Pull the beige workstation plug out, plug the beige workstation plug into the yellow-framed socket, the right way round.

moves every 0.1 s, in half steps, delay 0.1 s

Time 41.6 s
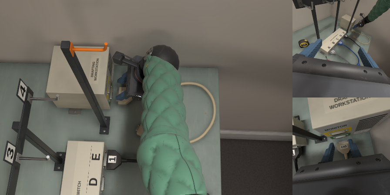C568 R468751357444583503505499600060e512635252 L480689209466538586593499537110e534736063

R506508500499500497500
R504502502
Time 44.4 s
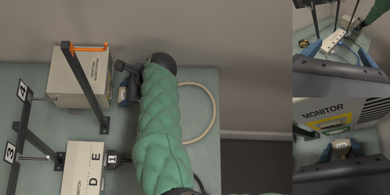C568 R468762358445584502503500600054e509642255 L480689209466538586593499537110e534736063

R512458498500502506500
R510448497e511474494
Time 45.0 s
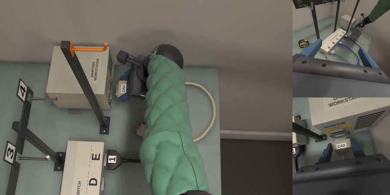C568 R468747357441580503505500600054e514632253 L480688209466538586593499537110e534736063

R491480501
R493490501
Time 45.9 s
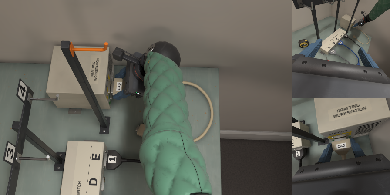C568 R466745357439580503505500600054e514631252 L480689209466538586593499537110e534736063

R489496500
R485498500
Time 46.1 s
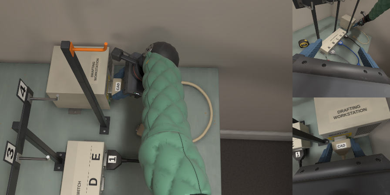C568 R465745357440580503505500600054e514631252 L480689209466538586593499537110e534736063

R480498503
R475498503
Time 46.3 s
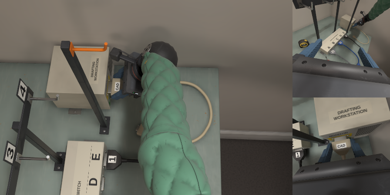C568 R465745357441580503505500600054e514632252 L480688209466538586593499537110e534736064

hold
hold
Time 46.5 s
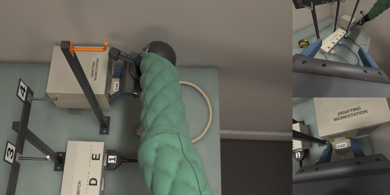C568 R464745357441581503505500600054e514632252 L480688209466538586593499537110e534736064

R488498502
R497498501e498502506 L501498503
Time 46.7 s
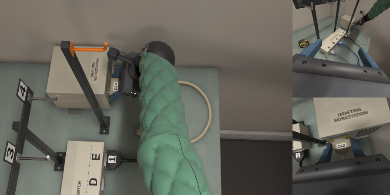C568 R464745357441581503505500600054e514633252 L480688209466538586593499537110e534736064

R502498501e499500508
R504498500
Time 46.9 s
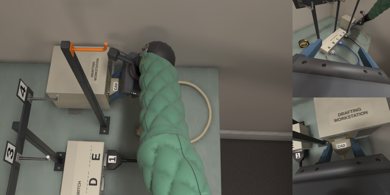C568 R464745357441580503505500600054e514632252 L479689209466538586593499537110e534736064

R504498500
L504496500
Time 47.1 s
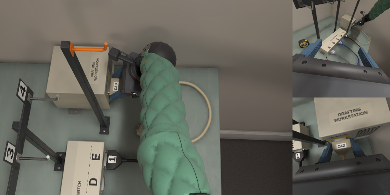C568 R464745357440580503505500600054e514631252 L479689209466538586593499537110e534736063

hold
hold
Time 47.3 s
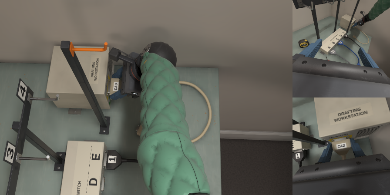C568 R464745357439579503505500600054e514631252 L479689209466538586593499537110e534736063

R505498498500500500520
hold
hold
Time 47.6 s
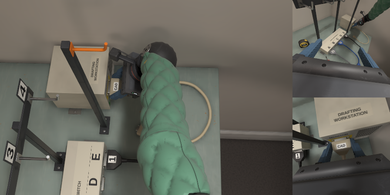C568 R464745357439579503505500600054e514631252 L480689209466538586593499537110e534736063

R504496500
R504494502
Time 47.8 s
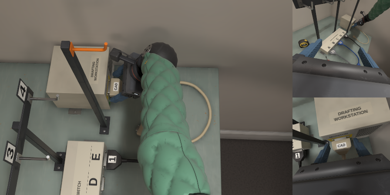C568 R464745357439579503505500600074e514631252 L480689209466538586593499537110e534736063

R517484500
R533470498
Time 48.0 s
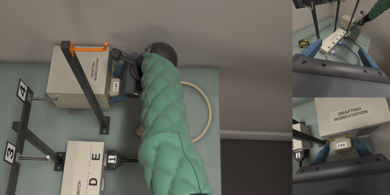C568 R464745357439579503505500600074e514631252 L480689209466538586593499537110e534736063

R553450498 L504496502
R565436498e523460490
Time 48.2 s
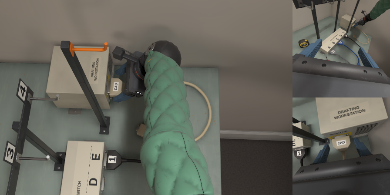C568 R469741357439579503505500600074e517627250 L479689209466538586593499537110e534736063

R567434499e525456491
R557444497e521466491
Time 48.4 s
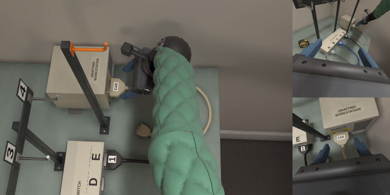C568 R476734357439579503505500600074e520621249 L480689209466538586593499537110e534736063

R542462498498500499500
R524476499
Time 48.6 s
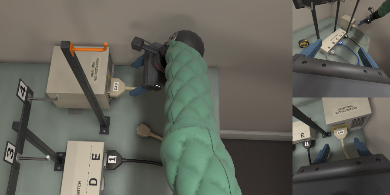C568 R481729356439579503505500600074e522618248 L480688209466538586593499537110e534736063

R511488500
hold
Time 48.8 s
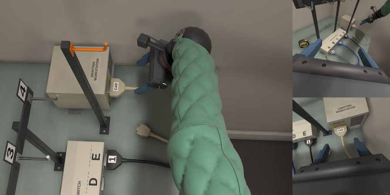C568 R483727356439579503505500600074e523617248 L480689209466538586593499537110e534736063

hold
hold
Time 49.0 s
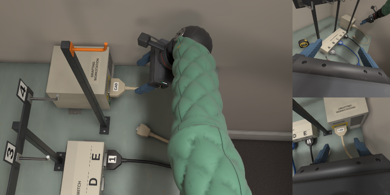C568 R483727356439580503505500600074e523617248 L480689209466538586593499537110e534736063

hold
hold
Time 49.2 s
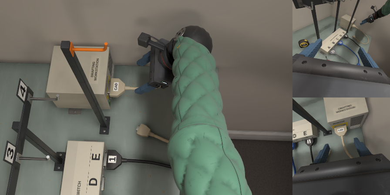C568 R483727356439580503505500600074e523617248 L480689209466538586593499537110e534736063

hold
hold
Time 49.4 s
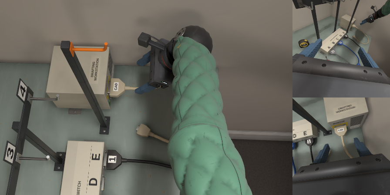C568 R483727356439580503505501600074e523617248 L480689209466538586593499537110e534736063

hold
hold
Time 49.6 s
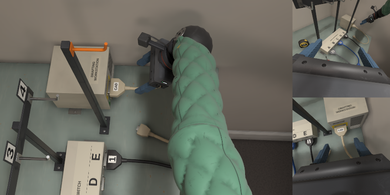C568 R483727356439580503505501600074e523617248 L480689209466538586593499537110e534736063

done
